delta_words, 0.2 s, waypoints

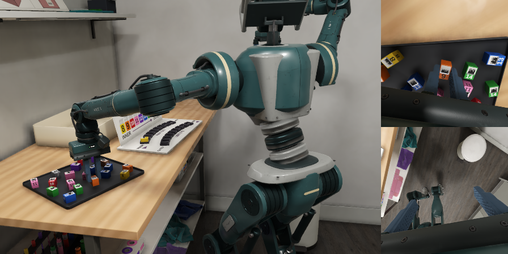R 350 179 1649, 0 100 0, 89 0 46, 110. L -318 453 989, 0 100 1, -83 0 -55, 19. Base. Camera 1314, -1 29 96, 100 4 0

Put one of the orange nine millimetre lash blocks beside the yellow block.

R right 0 L right 2 up 25 away 6 cw 2 close 4 B500500500
